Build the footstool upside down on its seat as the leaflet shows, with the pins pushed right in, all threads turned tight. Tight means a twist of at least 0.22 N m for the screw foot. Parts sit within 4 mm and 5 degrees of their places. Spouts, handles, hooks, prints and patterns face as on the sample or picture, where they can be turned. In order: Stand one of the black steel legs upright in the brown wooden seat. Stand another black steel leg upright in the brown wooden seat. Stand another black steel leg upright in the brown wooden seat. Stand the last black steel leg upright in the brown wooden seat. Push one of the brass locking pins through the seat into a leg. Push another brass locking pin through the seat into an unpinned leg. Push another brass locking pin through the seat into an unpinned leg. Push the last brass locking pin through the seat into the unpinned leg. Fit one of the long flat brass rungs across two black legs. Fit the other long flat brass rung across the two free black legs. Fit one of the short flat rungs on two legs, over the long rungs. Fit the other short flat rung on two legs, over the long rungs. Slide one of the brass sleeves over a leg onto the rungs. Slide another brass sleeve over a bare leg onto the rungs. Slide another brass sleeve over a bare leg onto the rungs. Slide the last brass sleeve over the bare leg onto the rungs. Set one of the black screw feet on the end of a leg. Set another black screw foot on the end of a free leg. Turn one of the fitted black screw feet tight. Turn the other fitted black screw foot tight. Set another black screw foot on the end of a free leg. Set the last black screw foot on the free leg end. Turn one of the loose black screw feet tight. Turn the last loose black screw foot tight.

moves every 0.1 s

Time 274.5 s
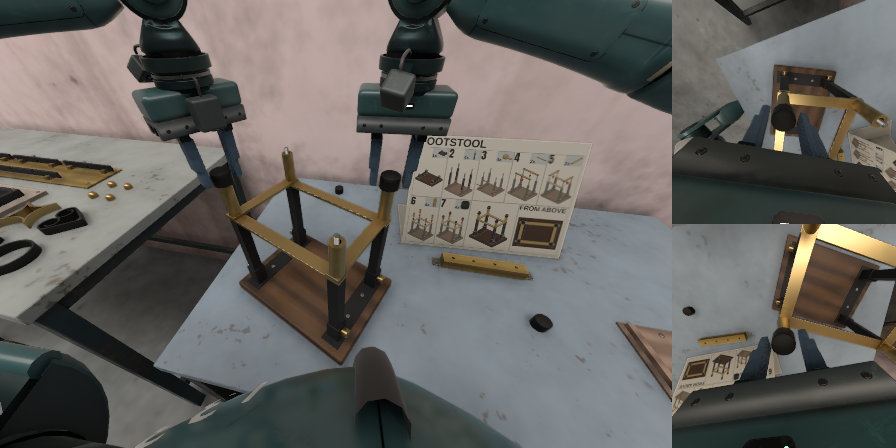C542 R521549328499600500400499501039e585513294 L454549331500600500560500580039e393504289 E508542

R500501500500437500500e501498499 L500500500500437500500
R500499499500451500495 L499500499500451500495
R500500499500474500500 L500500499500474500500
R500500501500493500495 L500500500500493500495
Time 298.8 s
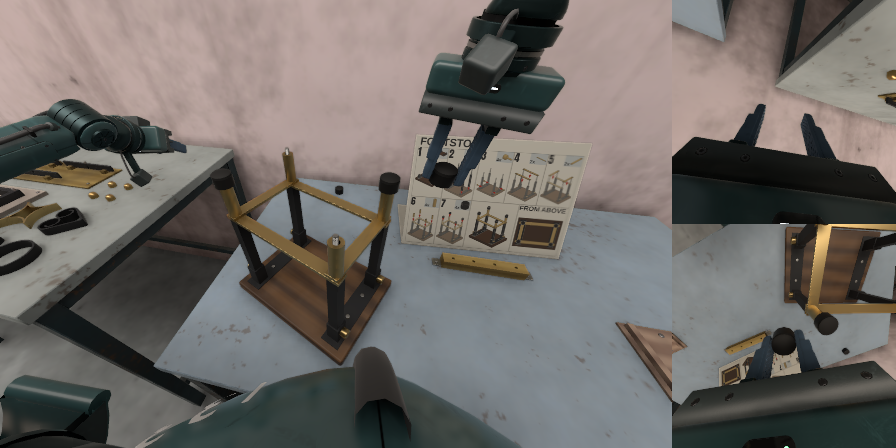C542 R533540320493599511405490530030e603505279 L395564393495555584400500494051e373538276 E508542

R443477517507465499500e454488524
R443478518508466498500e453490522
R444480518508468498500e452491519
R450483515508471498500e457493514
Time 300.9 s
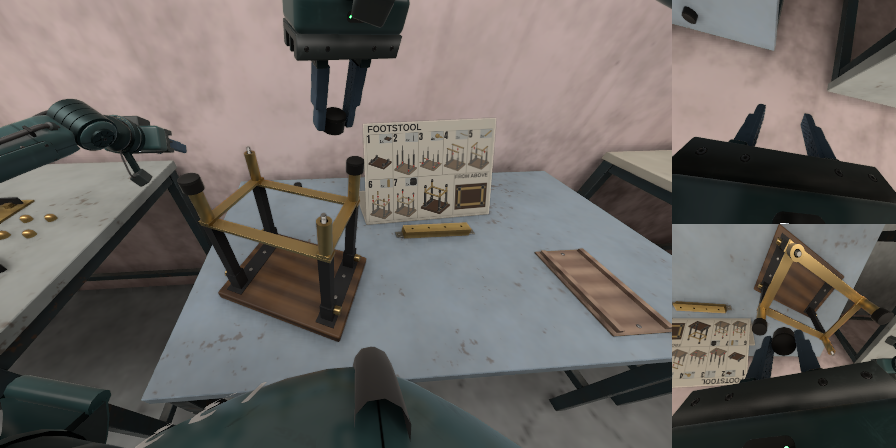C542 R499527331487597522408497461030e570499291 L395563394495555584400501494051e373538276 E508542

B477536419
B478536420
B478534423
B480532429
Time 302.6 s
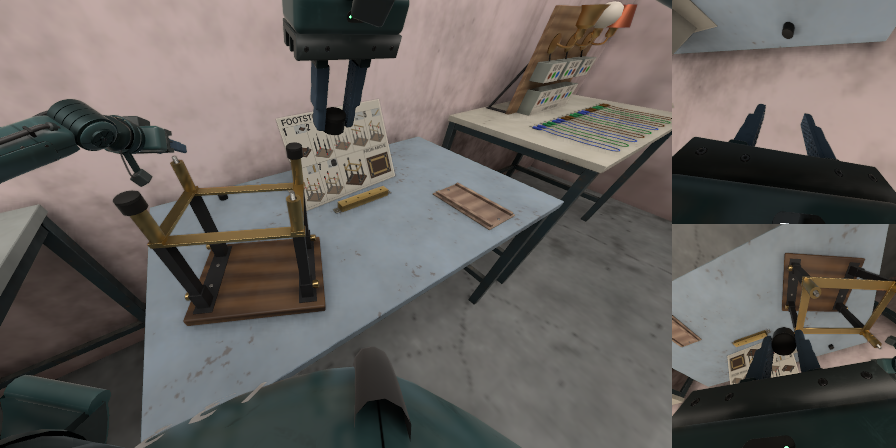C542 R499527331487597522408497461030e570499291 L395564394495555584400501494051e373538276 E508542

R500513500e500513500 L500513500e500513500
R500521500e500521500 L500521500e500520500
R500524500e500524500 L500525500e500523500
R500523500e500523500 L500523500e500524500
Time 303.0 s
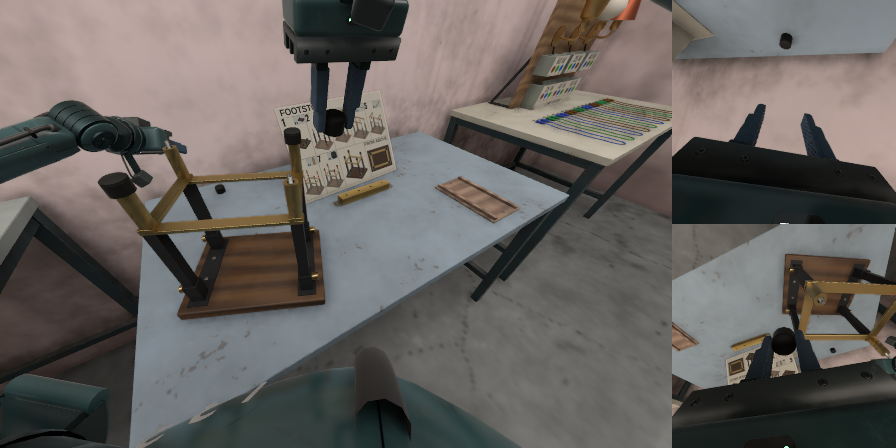C542 R499528331487597522408497461030e570498291 L395564393495555584400500494051e373537276 E508542

R500518500e499519500 L500518500e500521500
R500509500e499511500 L500509500e500512500
R500502500e500504500
Re500499500
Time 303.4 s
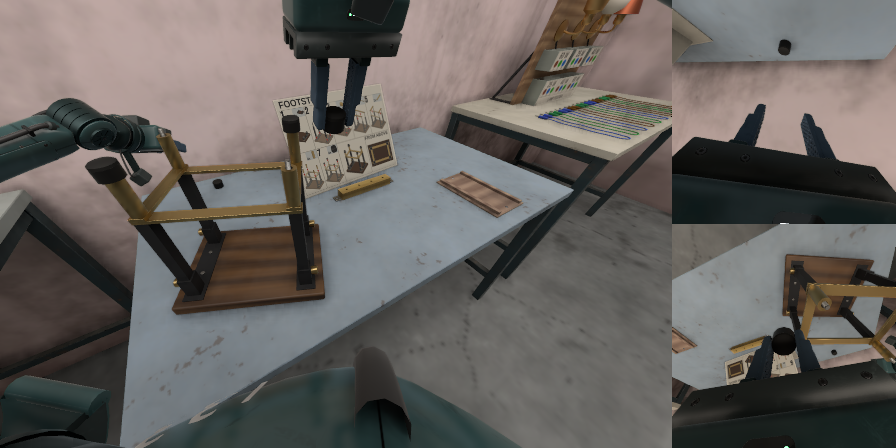C542 R499527331487597522408497461030e570499291 L395563393495554584400501494051e373538276 E508542

hold
hold
L500508504
L500516510
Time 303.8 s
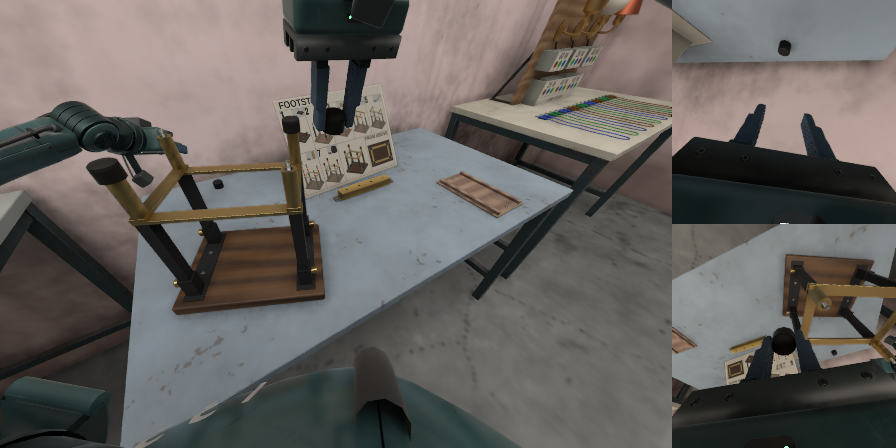C542 R499527331487597522408497461030e570499291 L395565395495555584400500494051e374539277 E508542

L501531519501499500500
L502543526
L502553531501499500500
L503555532502499500500
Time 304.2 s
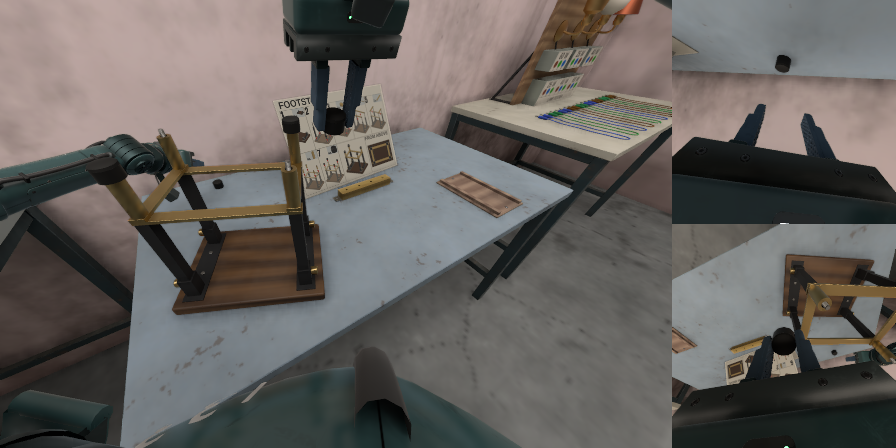C542 R499527331487597522408497461030e570499291 L396580404495554584400501493051e378542285 E508542

L505554531502499501500
L506549528502499501500
L505536521
L504523514501499500500
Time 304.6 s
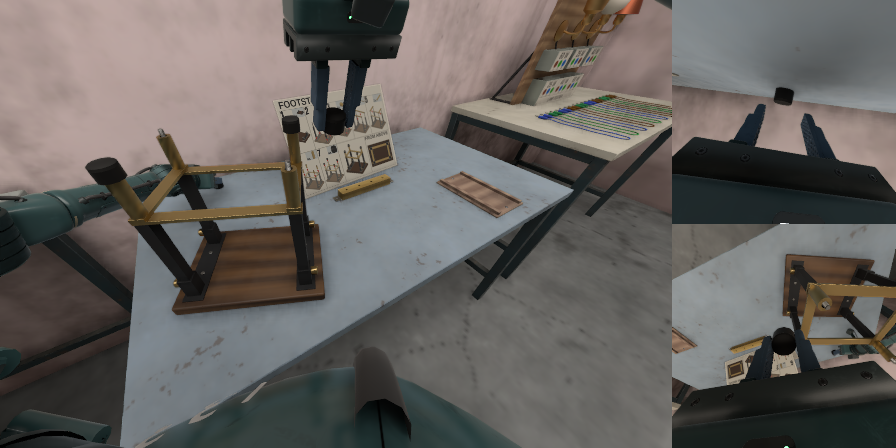C542 R499527331487597522408497461030e570499291 L398602416493552585400500492051e389551297 E508542

L501510507
L501503502
hold
hold
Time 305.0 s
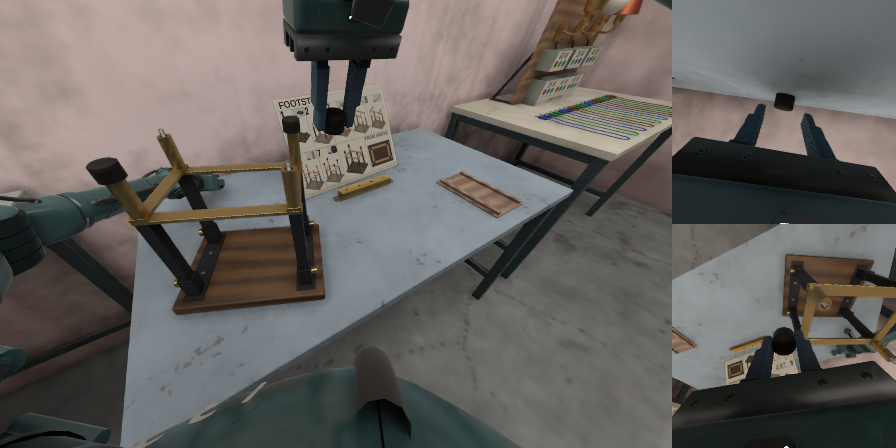C542 R499527331487597522408497461030e570499291 L398603417493551585400501491051e391553299 E508542

L499503505
L499506510
L500510516
L500511519
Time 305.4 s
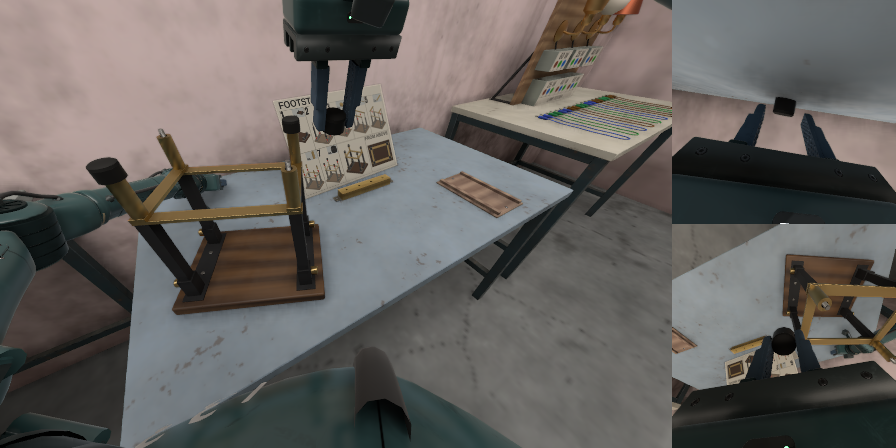C542 R499527331487597522408497461030e570499291 L398606422493552585400501491051e395554302 E508542

L500509517
L499505512
hold
hold
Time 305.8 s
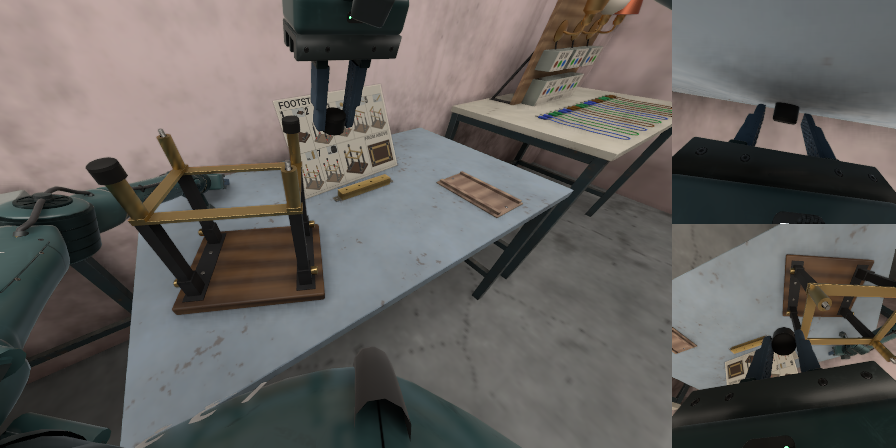C542 R499527331487597522408497461030e570499291 L398608426493551585400501491051e403555308 E508542

hold
L500501500500500500460
L500501500500500500460
L500500500500500500460
L500499500500500500462
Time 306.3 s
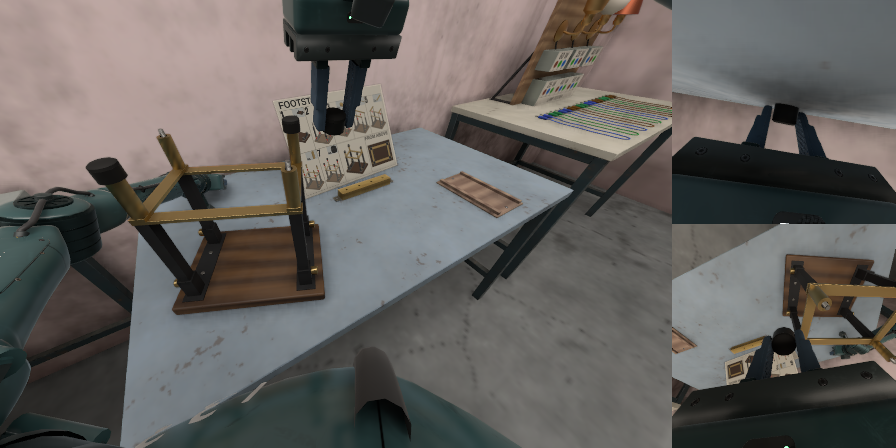C542 R499527331487597522408497461030e570499291 L398608426493551585400501491034e403555308 E508542

hold
hold
hold
hold
R496500497499498499500 L500492499
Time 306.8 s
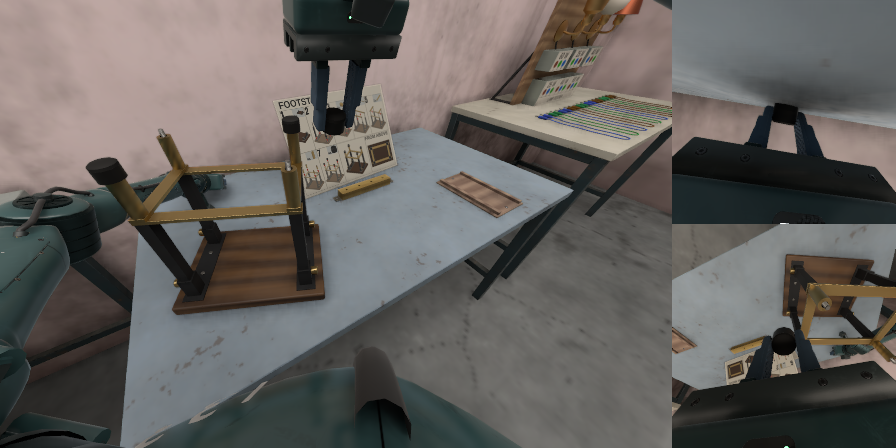C542 R499527331487597521408497461030e570499291 L398608426493552585400501491030e403555308 E508542

R491501494497496497500 L500483498
R482501489493491494500 L500469494e483478493
R474502485491488493500 L499459491e478473488
R470504482489486493500 L498449486500499500500e474472483
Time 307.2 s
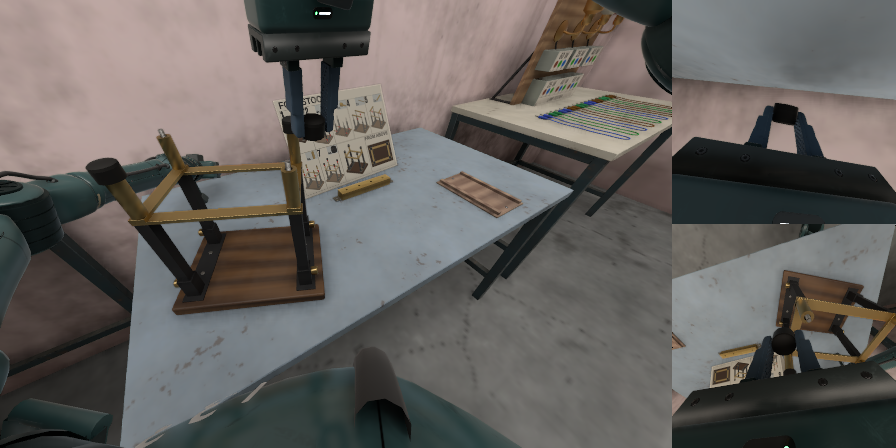C542 R491528326493599510414499449030e561499292 L398594423492551585400500491030e396548304 E508542

R472507483490486493500 L497444482500498500500
R481509488492490495500 L497439480500498499500
R490510493496495498500 L496439478500498500500
R497506498498498500500 L496438477500498500500
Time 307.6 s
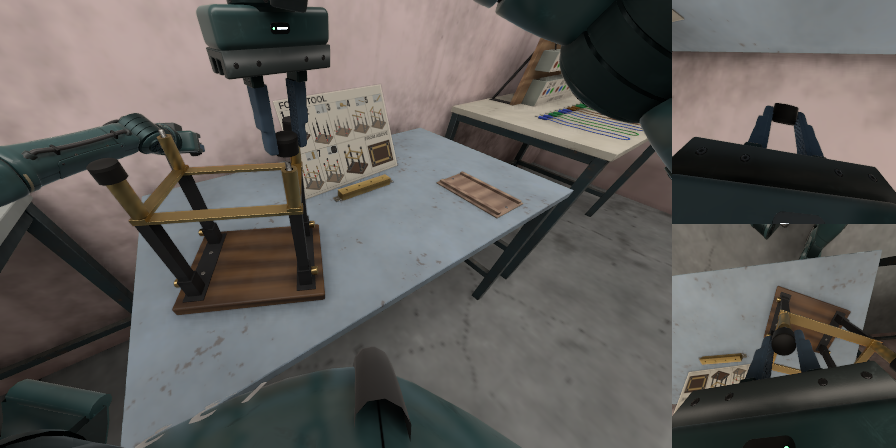C542 R484532322498600500421499439030e549501293 L396570414490551585401500488030e386538295 E508542

R499502499 L497439476500498500500
R499500500500500500500 L499440474500498500500
L502442471499497500500
R500500500 L507444466499497500500
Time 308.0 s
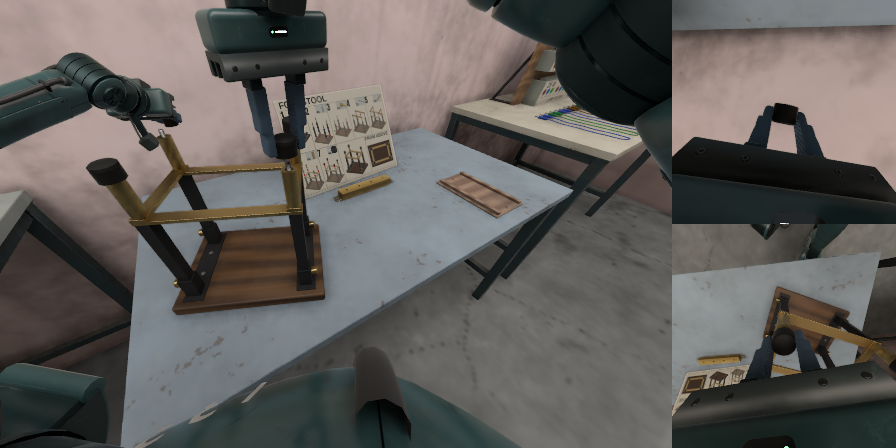C542 R483532322498600500421499438030e549502293 L396545403486551585401500484030e380532287 E508542

L511449462500497500500
L517457457500496500500e491490481
L523465452500496500500e492490482
L530477449499496500500e493495485
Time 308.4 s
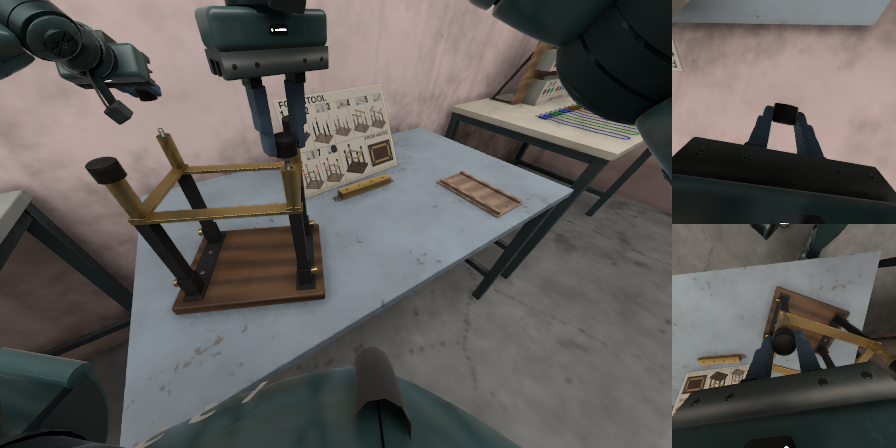C542 R483532322498600500421499438030e549502293 L403528384482551584402500479030e376527279 E508542

L534487447499496500500
L537494447499496500500
L538497448
L535502455499498499500
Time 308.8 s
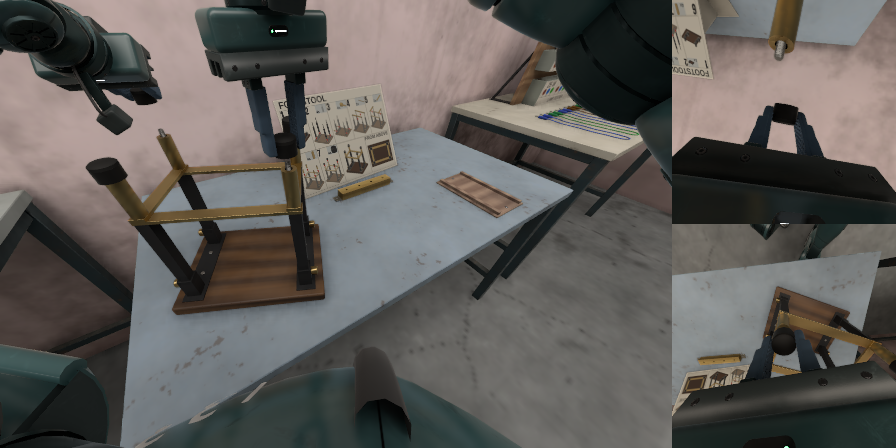C542 R483532322498600500421499438030e549502293 L418526362478551583403500474030e374527275 E508542

L528507463
L519512477
L510515488
L504512496
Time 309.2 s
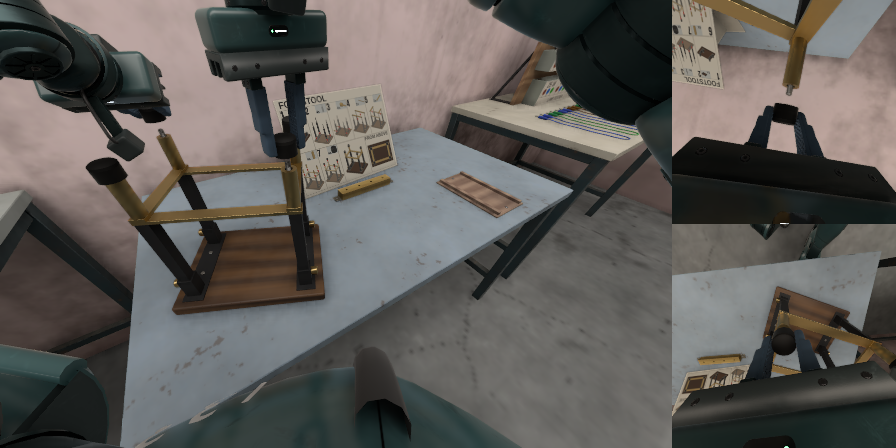C542 R483532322498600500421499438030e549502293 L424529353477551583404500473030e374527275 E508542

L501505499500500500500
hold
hold
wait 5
R500503500500500500504 L501502499500500500504
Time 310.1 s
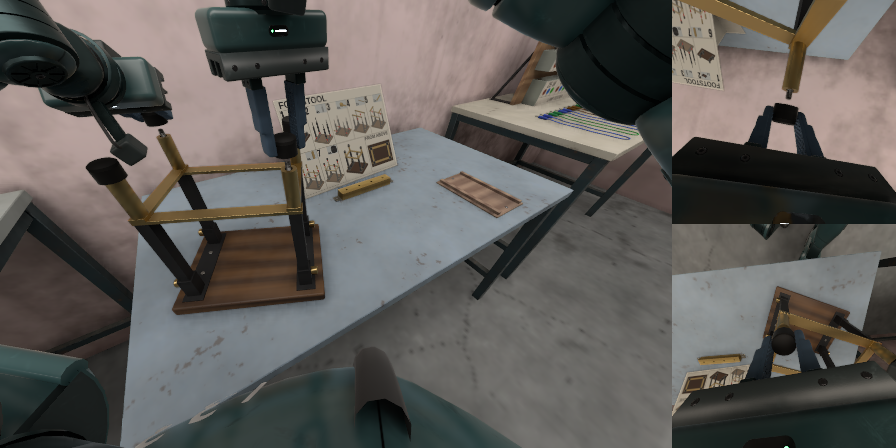C542 R483532322498600500421499438030e549502293 L424531353477551583404500473030e374528274 E508542

R500505500 L501503498
R500506500 L500505499
R500505499 L500505499
R500505500 L500505500501500500500
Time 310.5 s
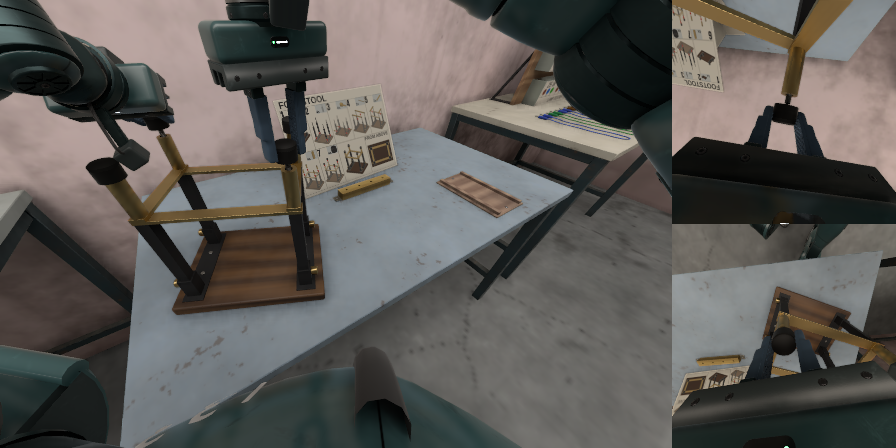C542 R483534321498600500421499438030e550503294 L425533353477551583404500473030e374528274 E508542

R500505500 L500505500
R500505500 L499505500
R500504500 L500504500
R500503500
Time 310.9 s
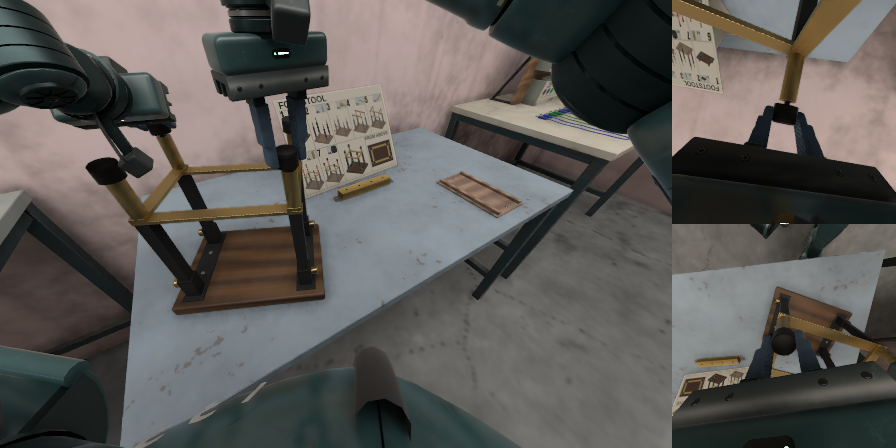C542 R483536321498600500421499438030e550504295 L424534353477551583404501473030e373529273 E508542

hold
hold
R500501500500524500500e501494496 L500501500500500500513
R500501500500549500500 L500501500499500500500
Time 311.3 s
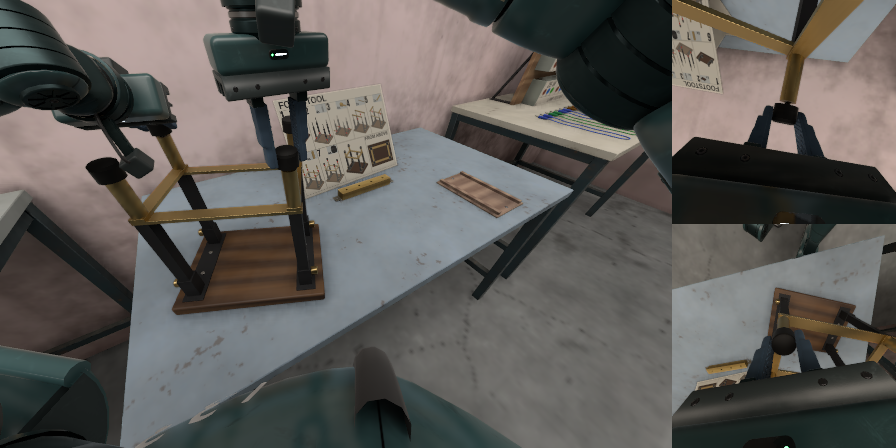C542 R483536322499600500410499457030e550503294 L424535353477551583404500473035e373529274 E508542

R500501500500561500500e501489493 L500501500495500499500
R500501500500561500500 L500501500490500497500
R500501500500561501500e501489493 L500502500480500494500e507485510
R501501501500562501500 L500503500470500492500
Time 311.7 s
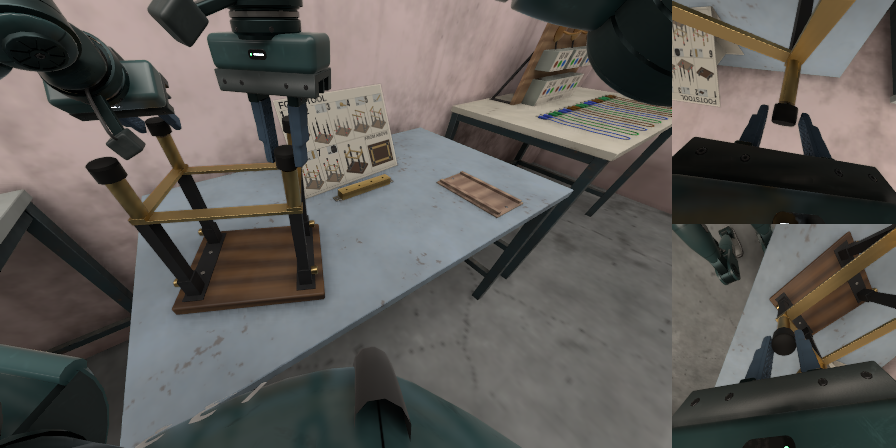C542 R484536321499600500405499531030e551498292 L424535353479563574404500473043e375526276 E508542

R501501501500562501500e500488492 L501503498461500489500
R500501501500562500500 L501503496456500487500
R500501500500562500500e498487490 L502501496458500488500
R500501500500562500500 L502500497464500490500e527477524
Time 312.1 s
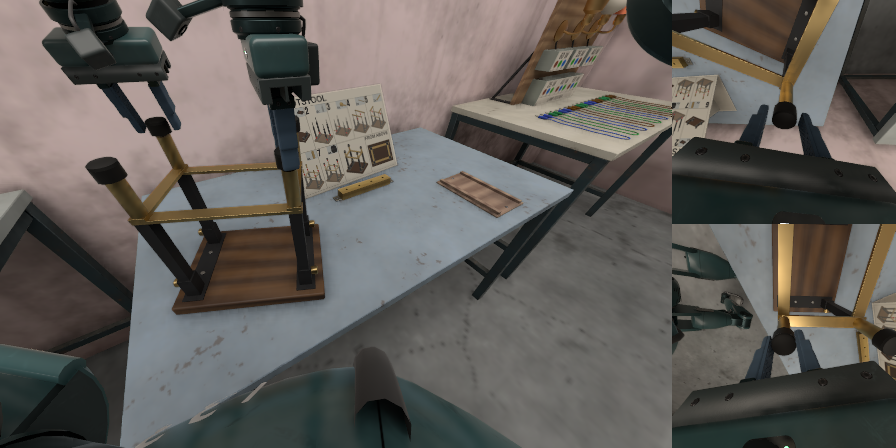C542 R484536321499600500474500597030e550494288 L425536352494598520404499473043e384518287 E508542

R501501500500562500500 L501500497475500493500
R501501500500562500500e497488489 L500498498485500495500e513485507
R501501500500561500500 L500500500493500498500
R500500500500561500500
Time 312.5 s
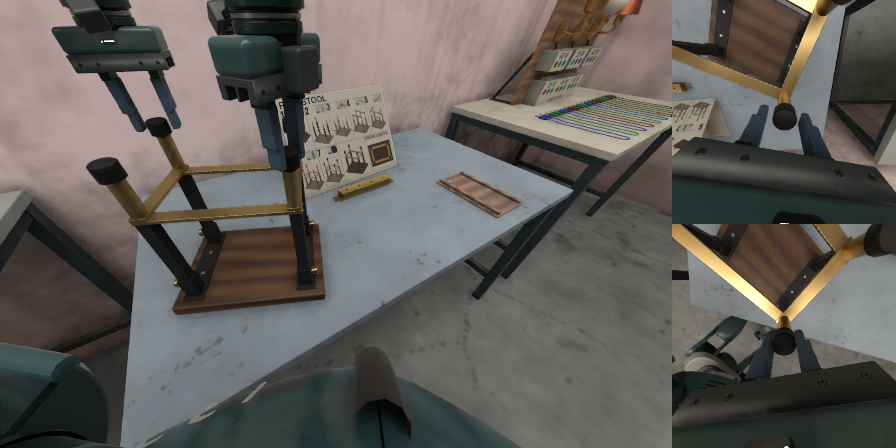C542 R484536321498600500557501582030e549489284 L425536351499600500404500474043e390511291 E508542

R500500500500562500500e498497497
R500500500500562500500
R500500500500562500500e501501501
R500500500500562500500e501502502
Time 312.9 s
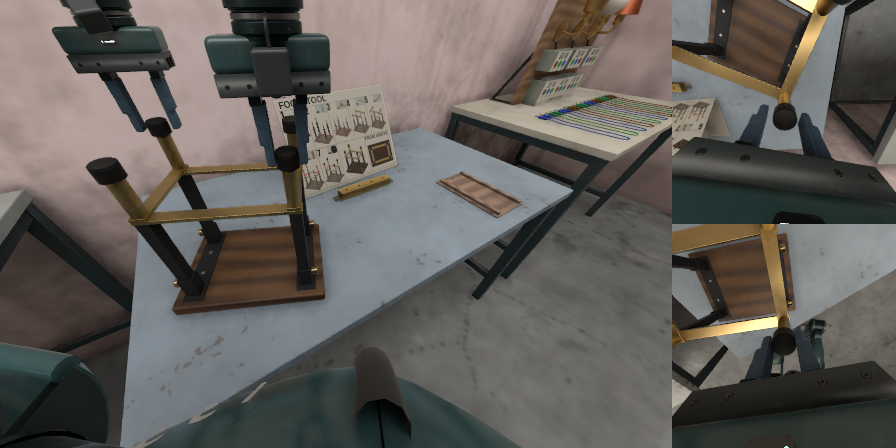C542 R484536321499600500600501508030e548488283 L425536351499600500404499473043e391511291 E508542

R500500500500562500500e500501501 L500500500
R500500500500561500500e500500500
R500500500500561500500e499500500
R500500500500562500500e499499499
